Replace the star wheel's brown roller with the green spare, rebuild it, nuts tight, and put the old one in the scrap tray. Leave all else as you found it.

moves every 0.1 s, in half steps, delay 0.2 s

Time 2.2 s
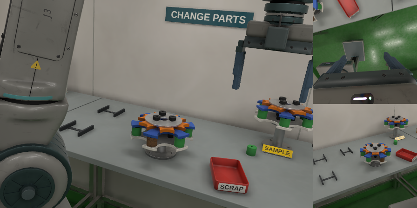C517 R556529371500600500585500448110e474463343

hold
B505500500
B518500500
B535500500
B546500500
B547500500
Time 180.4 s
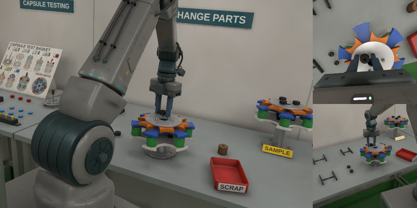C517 R514584483500600500592500460035e500483408

R500498500500378498500
R500498500502378498500
R500500500502378500500
R500500500500378500500
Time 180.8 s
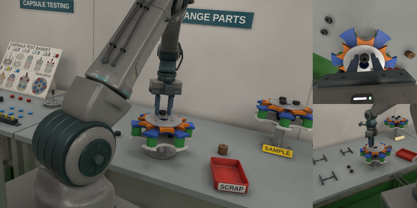C517 R514584483501600500589499546035e507484406

R500498500500378500500
R500498500502378500500e542518488
R500498500502378498500
R502500500502378498500
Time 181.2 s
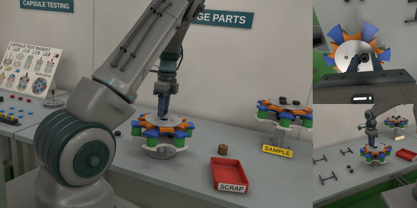C517 R514584483500600500519500598035e515488404

R500500500500378498500
R500500500500390500500
R500500500500434500500
R500500500502476500500
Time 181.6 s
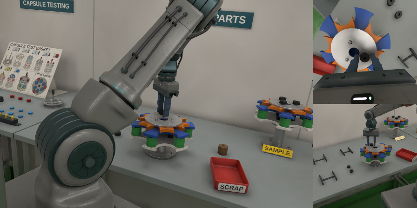C517 R514584483500600500438501578035e523492402

hold
hold
R500500500500500500464
hold
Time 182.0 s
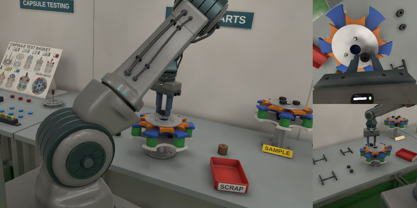C517 R514584483500600500430500571035e524492402

hold
hold
R500500498500512500500
R500500498498556500500e488492502
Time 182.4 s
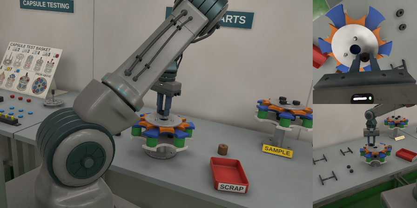C517 R514584483500600500429500571025e523493402

R500500498498598502500
R500502498498618502500
R500502500498622502500
R498502500498624502500
